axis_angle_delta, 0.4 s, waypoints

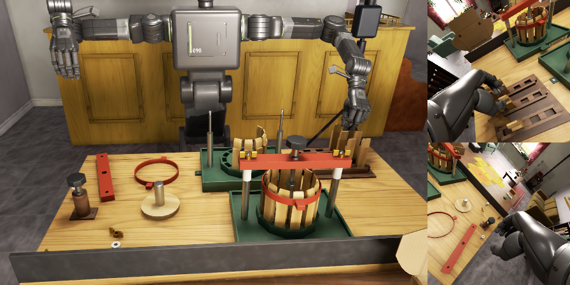R 411 -434 377, 0 0 -100, 97 25 0, 30, tips 15 24 124, 21 69 125, 4 69 125, -12 70 122, -28 72 109. L 397 492 163, 0 -21 -98, -100 1 0, 19, tips 15 -30 124, 24 -64 126, 6 -64 125, -10 -40 66, -21 -39 60. Base. Camera 1473 -76 674, -88 7 -46, 7 100 0

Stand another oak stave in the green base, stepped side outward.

right position: 0.0 0.0 0.0; gripper: 3.0; thumb: 0.0 0.0 0.0; index: 0.0 -0.1 0.0; little: 0.0 0.0 0.0
left position: 0.2 0.0 -3.0; rotation: 0.82 -0.44 0.37 0.4; thumb: 0.0 0.0 0.0; ring: 0.0 0.0 0.0; little: 0.0 0.0 0.0
base: 0.0 0.0 0.0
